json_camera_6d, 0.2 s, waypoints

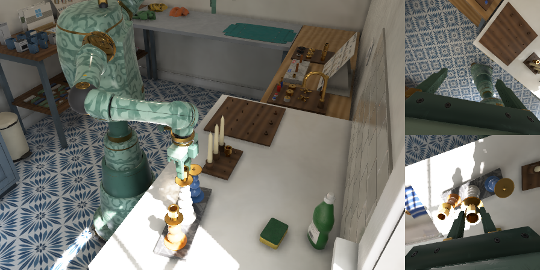R -58 114 1049, 0 81 58, 44 -52 73, 33. L 53 -633 1651, 1 81 58, 2 58 -81, 110. Base. Camera 945, 1 -81 -59
{"right": {"position": [-0.058, 0.114, 1.049], "rotation": [-0.897, -0.262, 0.356, 0.442, -0.523, 0.729], "gripper": 0.033}, "left": {"position": [0.053, -0.633, 1.651], "rotation": [1.000, -0.021, 0.015, 0.024, 0.582, -0.813], "gripper": 0.110}, "base": [0.000, 0.000, 0.000]}

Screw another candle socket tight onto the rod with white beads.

{"right": {"position": [-0.059, 0.114, 1.050], "rotation": [-0.993, -0.073, 0.091, 0.117, -0.581, 0.805], "gripper": 0.043}, "left": {"position": [0.053, -0.633, 1.651], "rotation": [1.000, -0.012, 0.021, 0.024, 0.585, -0.811], "gripper": 0.110}, "base": [0.000, -0.001, 0.000]}
